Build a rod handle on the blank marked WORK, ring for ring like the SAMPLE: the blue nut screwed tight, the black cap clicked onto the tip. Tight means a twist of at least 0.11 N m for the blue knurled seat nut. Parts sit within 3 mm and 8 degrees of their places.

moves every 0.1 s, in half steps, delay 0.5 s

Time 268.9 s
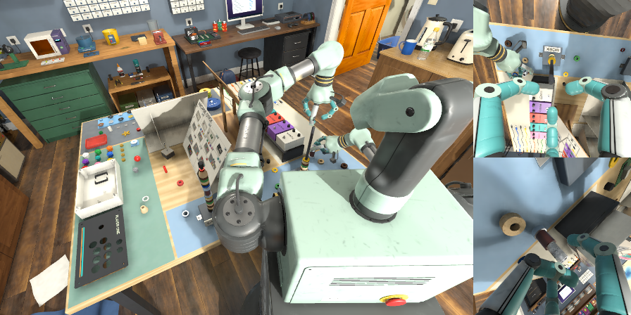C544 R592699465445571545446429546051t500528602i531518647m469518647e633660368 L570628432500600500451500413045t500531632i526485632m474485632e510584396

Ri496497501m504498501
Ri496497501m504498501
Ri496497501m504498501
Ri496498501m504498501
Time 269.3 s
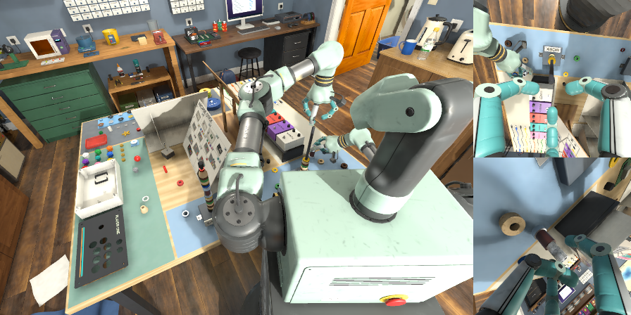C544 R592699465446571545446429546044t500528602i526516648m474515648e633660368 L570628432500600500451500413045t500531632i526485632m474485632e510584396

Ri495497500m505497500
Ri494496499m506496499
Ri493496498m506496498
Ri493496498m507496498
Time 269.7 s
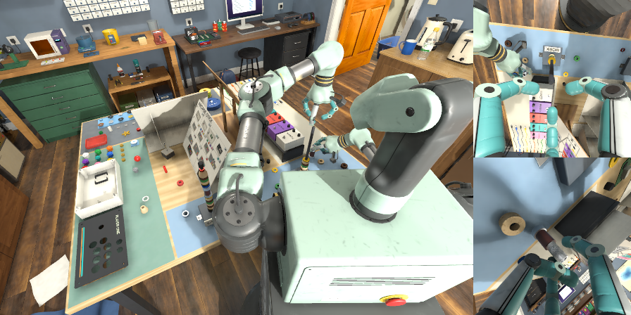C544 R592699465446571545446429546036t500528602i522513649m478513649e633660368 L570628432500600500451500413045t500531632i526485632m474485632e510584396

Ri493496498m507497498
Ri492497497
hold
hold
